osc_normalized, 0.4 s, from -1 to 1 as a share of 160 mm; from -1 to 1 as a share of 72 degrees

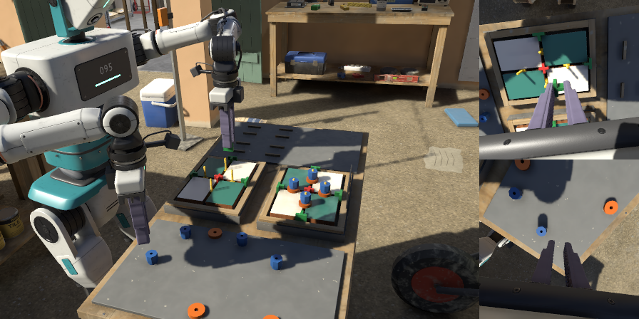R 477 -321 126, 0 0 -100, 60 -80 0, 18. L 465 86 145, -1 1 -100, -17 99 1, 18. Camera 969 -827 659, -40 78 -48, 90 44 -4

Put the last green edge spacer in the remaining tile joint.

[0.000, 0.000, 0.000, 0.000, 0.000, 0.000, 0.72, -0.012, -0.632, -0.166, -0.004, 0.002, -0.014, 1.00]
